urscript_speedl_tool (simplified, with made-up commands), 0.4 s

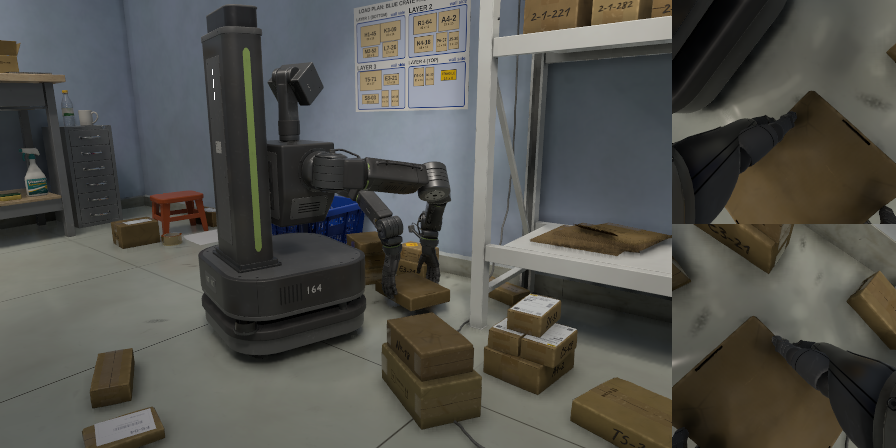R 264 575 1653, -61 72 -33, 63 69 35, 22, tips 57 74 73, 27 106 94, 5 112 101, -17 105 96, -38 90 83. L 209 576 1626, 63 72 28, 66 -69 30, 26, tips 58 -73 72, 26 -109 92, 4 -115 99, -18 -108 94, -38 -93 80. Base. Camera 673, -1 22 97, 100 3 0

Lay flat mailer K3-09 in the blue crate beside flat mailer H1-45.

right: speedl(in_tool([-0.001, -0.124, -0.125, 0.00, 0.00, 0.00]), a=5)
right: rq_move(233)
right: set_thumb([0.000, 0.000, 0.000])
right: set_index([-0.001, -0.003, 0.001])
right: set_middle([0.000, 0.000, 0.000])
right: set_ring([0.000, 0.000, 0.000])
right: set_little([-0.001, -0.005, 0.001])
left: speedl(in_tool([-0.003, 0.126, -0.127, 0.00, 0.00, 0.00]), a=5)
left: rq_move(226)
left: set_thumb([0.000, 0.000, 0.000])
left: set_index([0.000, 0.011, 0.005])
left: set_middle([0.002, 0.007, 0.002])
left: set_ring([0.003, 0.006, 0.005])
left: set_little([0.001, 0.008, 0.002])
set_base([0.000, 0.000, 0.000])
